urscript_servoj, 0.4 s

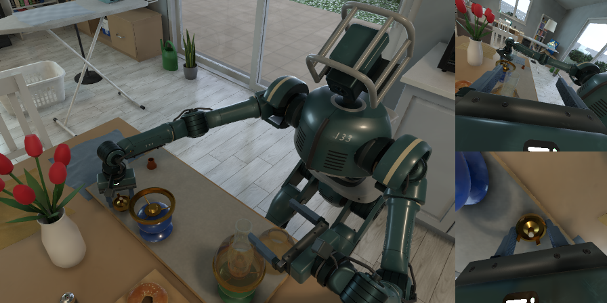R joints 75 29 -54 39 -121 96 -63, 624 -371 40, 1 -1 -100, 92 -40 2, 58. L joints 52 27 -7 90 -64 89 -31, 485 139 331, -3 -100 -7, -98 2 17, 110. Torso joints 262. Base. Camera 857 386 880, -52 -56 -64, -76 65 4
servoj([1.3051, 0.5136, -0.9428, 0.6743, -2.1182, 1.6689, -1.1072]) # right
rq_move(121) # right
servoj([0.9084, 0.4711, -0.1157, 1.5647, -1.1168, 1.5456, -0.5444]) # left
rq_move(0) # left
set_torso([0.262])
set_base([0.000, 0.000, 0.0000])

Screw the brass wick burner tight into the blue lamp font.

servoj([1.3423, 0.5255, -0.9449, 0.7131, -2.1065, 1.7242, -1.1106]) # right
rq_move(145) # right
